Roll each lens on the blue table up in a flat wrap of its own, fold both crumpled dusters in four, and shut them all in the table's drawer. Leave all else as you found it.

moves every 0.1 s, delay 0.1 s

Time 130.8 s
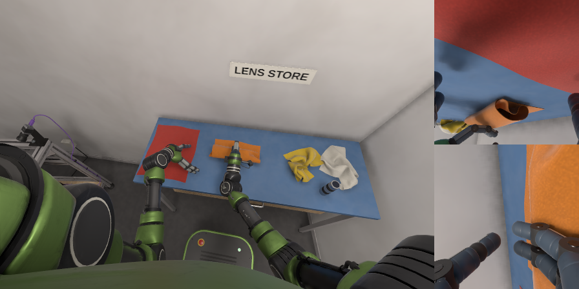C559 R524699369514542590493591458011t500485646i512514647m488514647e553655242 L468708356562576518471500596126t500575646i512426647m488426647e449655244

R503499517m500501500
R503500517
R503500517
R504500517
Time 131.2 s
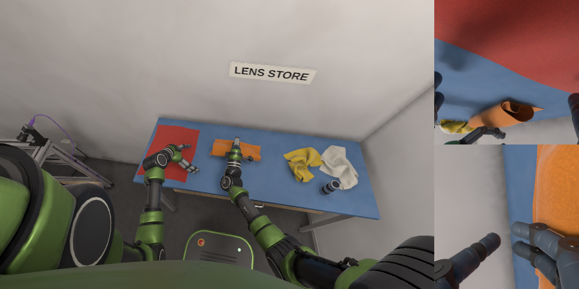C559 R525698374515542590493591458010t500485646i512513646m488513646e551654247 L468708356562576518471500596126t500575646i512426647m488426647e449655244

R504500517m500502500
R503500517
R503500517i500503501m500503501
R503500517
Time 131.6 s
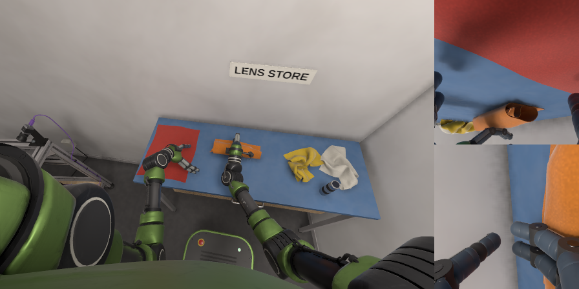C559 R526698381514542589493591458010t500485646i512513646m488513646e549653252 L468708356562576518471500596126t500575646i512426647m488426647e449655244

R504500517m500503501
R504500517
R504500517
R503500517
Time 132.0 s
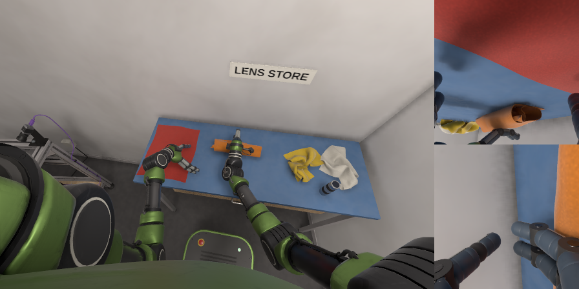C559 R527698386514542589493591458011t500485646i512513647m488514647e547652257 L468708356562576518471500596126t500575646i512426647m488426647e449655244

R503500517i500503500
R503501516m500502501
R503501511
R502501506
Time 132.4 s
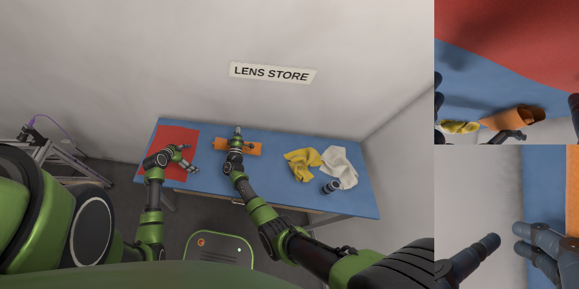C559 R528698391514542589493591458012t500485646i512514646m488515647e546651261 L468708356562576518471500596126t500575646i512426647m488426647e449655244

hold
Rm500501500
hold
Rm500500499
R501500498
R500497497
